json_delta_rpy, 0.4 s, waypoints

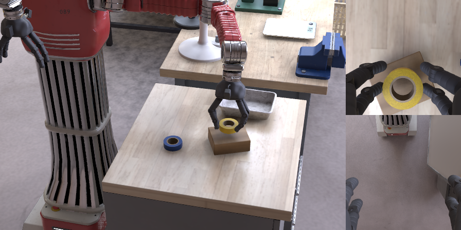R 465 72 291, 0 0 -100, 0 100 0, 126, tips 18 -74 147, 18 74 147, -18 74 147, -18 -74 147. L 409 726 95, 32 0 -95, 0 -100 0, 47, tips 18 31 146, 18 -32 146, -18 -36 147, -18 35 147. Camera 1896 964 1171, -79 -22 -57, -25 97 -3

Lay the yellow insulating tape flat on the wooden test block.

{"right": {"position": {"x": 0.8, "y": -0.5, "z": -0.4}}, "left": {"position": {"x": -4.7, "y": 2.7, "z": -6.0}, "rotation": {"roll": 0.1, "pitch": 0.8, "yaw": -0.1}, "thumb": {"thumb_x": 0.0, "thumb_y": 1.0, "thumb_z": 0.5}, "index": {"index_x": 0.0, "index_y": -0.3, "index_z": 0.1}, "middle": {"middle_x": 0.0, "middle_y": 20.2, "middle_z": -4.1}, "ring": {"ring_x": 0.0, "ring_y": -19.0, "ring_z": -4.1}}}
